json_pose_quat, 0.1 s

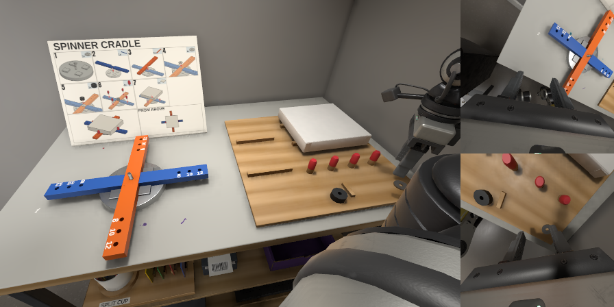R 114 -563 87, 1 1 -100, 24 -97 -1, 50. L 467 148 163, 24 -24 -94, -23 -95 19, 56. Base. Head -40 40. Camera 105 -55 399, 58 -49 -64, -65 -76 0
{"right": {"position": [0.114, -0.563, 0.087], "rotation": [0.004, -0.993, -0.120, -0.004], "gripper": 0.050}, "left": {"position": [0.467, 0.148, 0.163], "rotation": [0.110, 0.980, -0.102, 0.132], "gripper": 0.056}, "base": [0.000, 0.000, 0.000], "head": [-0.704, 0.701]}

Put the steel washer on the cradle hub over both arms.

{"right": {"position": [0.105, -0.577, 0.083], "rotation": [0.000, -0.991, -0.132, 0.001], "gripper": 0.048}, "head": [-0.701, 0.701]}
